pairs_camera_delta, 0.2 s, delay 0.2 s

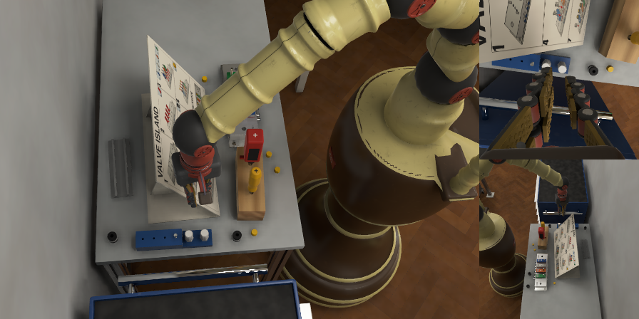R -94 79 1133, -6 45 89, 96 -22 18, 15. Base. Camera 1280, 7 -46 -89

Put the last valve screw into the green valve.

position x=-60 y=+65 z=+31 rotation rx=-1.2 ry=+4.7 rz=+9.7
